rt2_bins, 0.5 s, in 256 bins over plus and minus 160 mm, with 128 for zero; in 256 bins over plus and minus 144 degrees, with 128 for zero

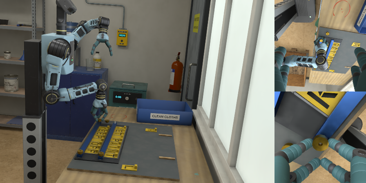R 301 -86 53, -5 7 -100, -91 -42 1, 22, tips 19 -19 131, 19 20 131, -19 7 127, -19 -7 127. L 302 141 444, -1 -34 -94, 100 0 -1, 112, tips 19 66 131, 19 -66 131, -19 -66 131, -19 66 131. Base. Camera 330 -1801 652, 12 97 -23, 99 -10 7

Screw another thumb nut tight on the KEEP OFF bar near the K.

0 123 124 131 128 128 149 173 128 122 128 128 134 128 128 142 131 128 114 131 128 128 128 128 128 128 0 128 128 128 128 128 128 128 128 128 128 128 128 128 128 128
